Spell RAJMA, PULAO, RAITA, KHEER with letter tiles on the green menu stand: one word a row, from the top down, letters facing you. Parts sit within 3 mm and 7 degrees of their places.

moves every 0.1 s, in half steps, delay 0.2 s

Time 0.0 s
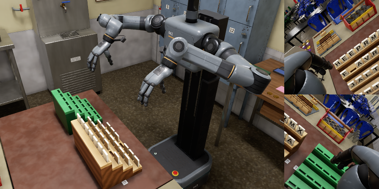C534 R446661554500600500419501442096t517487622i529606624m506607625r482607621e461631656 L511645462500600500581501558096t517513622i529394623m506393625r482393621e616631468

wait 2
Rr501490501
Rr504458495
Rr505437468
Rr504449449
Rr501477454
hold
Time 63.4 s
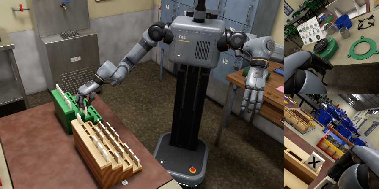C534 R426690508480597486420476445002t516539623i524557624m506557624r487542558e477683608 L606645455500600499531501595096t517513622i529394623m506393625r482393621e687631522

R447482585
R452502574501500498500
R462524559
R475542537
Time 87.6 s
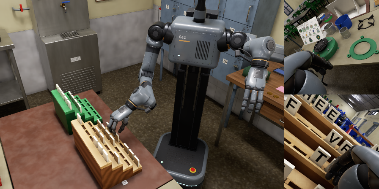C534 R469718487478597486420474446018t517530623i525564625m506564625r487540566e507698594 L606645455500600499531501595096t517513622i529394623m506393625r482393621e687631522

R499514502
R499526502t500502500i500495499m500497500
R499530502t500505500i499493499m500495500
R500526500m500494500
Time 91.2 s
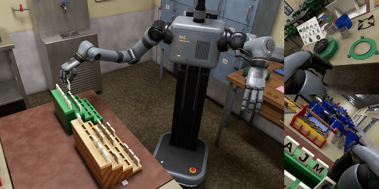C534 R393689559482597487420478444002t516537623i524555624m506555624r487542557e485681632 L606645455500600499531501595096t517513622i529394623m506393625r482393621e687631522

R499544502
R500532500
R500518500
hold
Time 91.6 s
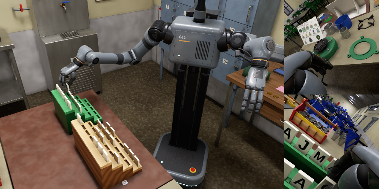C534 R392698560482597487420478445002t516537623i524555624m506555624r487542557e488683632 L606645455500600499531501595096t517513622i529394623m506393625r482393621e687631522

hold
hold
R500504500500498497500
R498510499498496496500
R497512500
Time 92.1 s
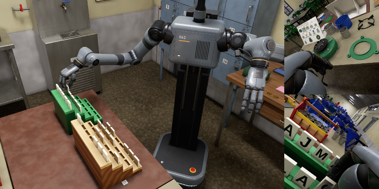C534 R392699560482597487420478445002t516537623i524555624m506555624r487542557e488683632 L606645455500600499531501595096t517513622i529394623m506393625r482393621e687631522

R500514500
R500518500
R500518500t505527488i499485493m500487493r500501499
R500512500t501510497i500495498m500495498r500501500
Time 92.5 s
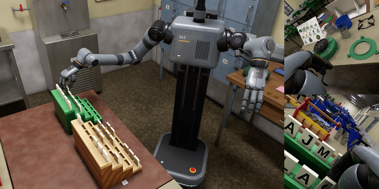C534 R392702560484598486420479443002t516537623i524555624m506555624r487542557e488684631 L606645455500600499531501595096t517513622i529394623m506393625r482393621e687631522

Rt500499500i500501500m500501500r500499500
Rt500499500i500501500r500499501
Rt500499500i500502500m500502500
Rt500499500i500502500m500502500
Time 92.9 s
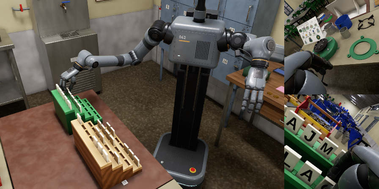C534 R392704560484598486420478443005t516535623i524557625m506556625r487542557e489684631 L606645455500600499531501595096t517513622i529394623m506393625r482393621e687631522

Rt500495500i501506500m500507500r500500501
Rt500494500r500499505
Rt500497500r500498506
Rr500499506
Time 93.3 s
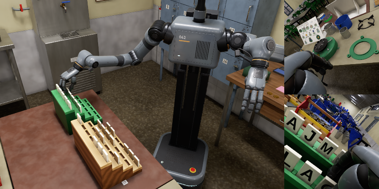C534 R392704560484598486420479443015t516530623i525562624m506562625r487541559e489684631 L606645455500600499531501595096t517513622i529394623m506393625r482393621e687631522

Rr500500504
Rr500500503
R500496500
R500482500
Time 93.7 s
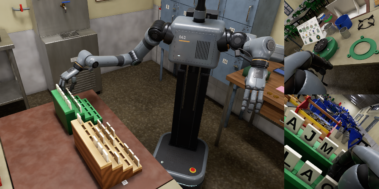C534 R392704560484598486420479444017t516530623i525563625m506564625r487540566e489684631 L606645455500600499531501595096t517513622i529394623m506393625r482393621e687631522

R501470498
R504466495
R508470489
R521482468
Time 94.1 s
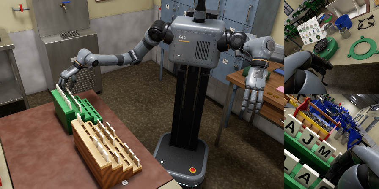C534 R392700560484598486420479444017t516530623i525563625m506564625r487540566e487683631 L606645455500600499531501595096t517513622i529394623m506393625r482393621e687631522

R535496446
R549500427
R559500414500502503500
R561498408
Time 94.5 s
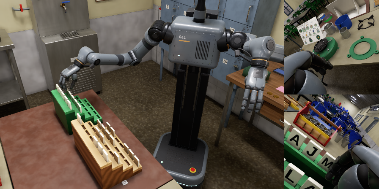C534 R399697549484598486420478444017t516530623i525563625m506564625r487540566e487685627 L606645455500600499531501595096t517513622i529394623m506393625r482393621e687631522

R562498406e502514454
R562500406e500512453
R561500408499500502500
R562500406
